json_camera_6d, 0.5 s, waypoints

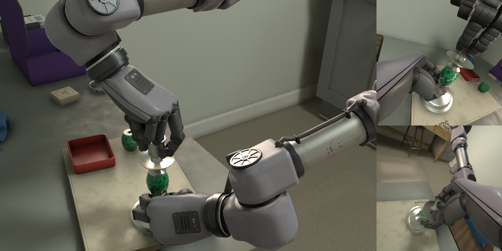R -54 32 702, 0 85 52, 95 16 -27, 22, tips 15 29 124, 22 68 125, 5 64 125, -12 42 57, -27 39 53. L -54 128 756, -32 1 95, 93 -16 32, 16, tips 15 -29 124, 21 -57 125, 5 -63 126, -12 -43 56, -28 -40 51. Base. Camera 562, 0 -85 -52
{"right": {"position": [-0.054, 0.032, 0.702], "rotation": [0.311, -0.493, 0.812, 0.950, 0.162, -0.265], "gripper": 0.022, "thumb": [0.015, 0.029, 0.124], "index": [0.022, 0.068, 0.125], "middle": [0.005, 0.064, 0.125], "ring": [-0.012, 0.042, 0.057], "little": [-0.027, 0.039, 0.053]}, "left": {"position": [-0.054, 0.128, 0.756], "rotation": [-0.157, -0.987, -0.045, 0.933, -0.163, 0.322], "gripper": 0.016, "thumb": [0.015, -0.029, 0.124], "index": [0.021, -0.057, 0.125], "middle": [0.005, -0.063, 0.126], "ring": [-0.012, -0.043, 0.056], "little": [-0.028, -0.040, 0.051]}, "base": [0.000, 0.000, 0.000]}

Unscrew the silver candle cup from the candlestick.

{"right": {"position": [-0.054, 0.033, 0.704], "rotation": [0.883, -0.244, 0.402, 0.470, 0.464, -0.751], "gripper": 0.034, "thumb": [0.014, 0.022, 0.124], "index": [0.023, 0.075, 0.125], "middle": [0.005, 0.072, 0.125], "ring": [-0.012, 0.041, 0.059], "little": [-0.027, 0.038, 0.055]}, "left": {"position": [-0.051, 0.131, 0.759], "rotation": [-0.166, -0.985, -0.046, 0.933, -0.172, 0.316], "gripper": 0.001, "thumb": [0.018, -0.057, 0.114], "index": [0.020, -0.040, 0.118], "middle": [0.005, -0.054, 0.124], "ring": [-0.012, -0.043, 0.056], "little": [-0.027, -0.039, 0.051]}, "base": [0.000, 0.000, 0.000]}
